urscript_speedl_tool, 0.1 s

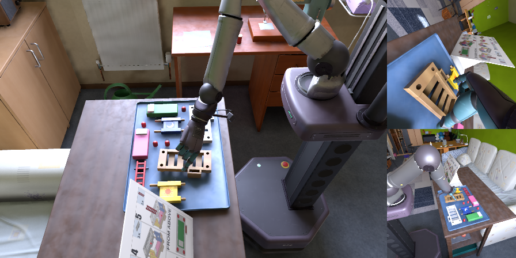R -36 813 549, -47 88 1, -4 -2 -100, 72, tips 15 -12 123, 15 105 124, 6 44 75, -10 40 66, -21 39 60. Base. Camera 872, -1 77 63, 100 1 0

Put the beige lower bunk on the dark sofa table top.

speedl(in_tool([0.040, 0.007, 0.076, 0.00, 0.00, 0.00]), a=5)
rq_move(71)
set_thumb([0.002, 0.017, 0.009])
set_index([0.001, -0.042, 0.005])
set_middle([0.000, 0.000, 0.000])
set_ring([0.000, 0.000, 0.000])
set_little([0.000, 0.000, 0.000])
set_base([0.000, 0.000, 0.00])
